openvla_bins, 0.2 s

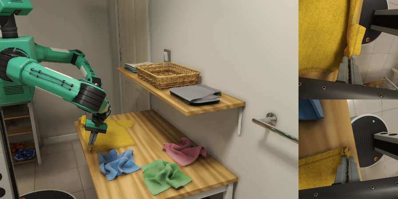R -312 234 1387, -30 94 17, -89 -22 -40, 4. L -409 90 1657, -31 94 17, -89 -22 -40, 3. Base. Camera 679, -2 -95 -30

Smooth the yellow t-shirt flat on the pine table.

134 128 130 123 127 138 2 146 130 135 124 125 138 3 128 128 128
